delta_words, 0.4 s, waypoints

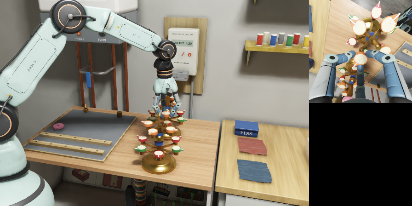R 46 470 1051, 5 100 -2, -94 5 35, 29, tips 0 -22 146, 20 11 147, -20 12 147. Base. Camera 676, 0 38 93, 100 0 0

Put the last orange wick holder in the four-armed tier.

R down 29 tipaway 0 close 15t500513495i483491492m517490492 B500500500
